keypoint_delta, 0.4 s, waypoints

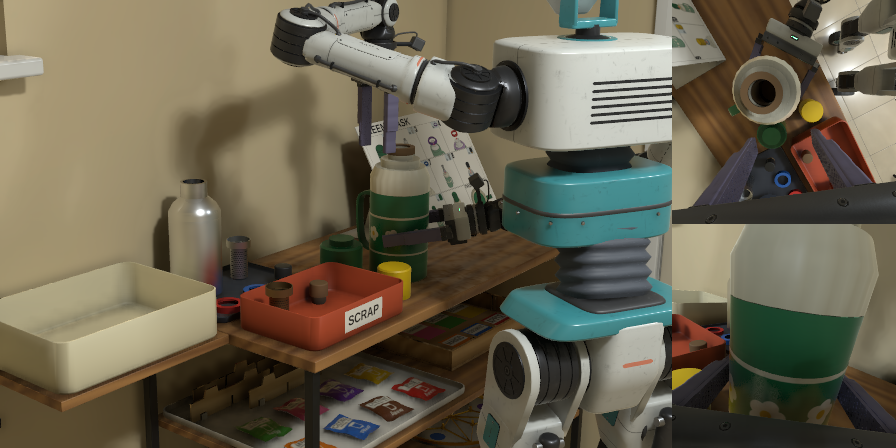R 114 632 2169, -98 18 6, 6 0 100, 123. L 84 432 2114, 0 100 -1, 51 -1 -86, 78. Base. Camera 725, 0 27 96, 100 0 0

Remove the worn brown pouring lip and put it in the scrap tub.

R501499499500503512500501491 L549503552501501501502500502 B500500500
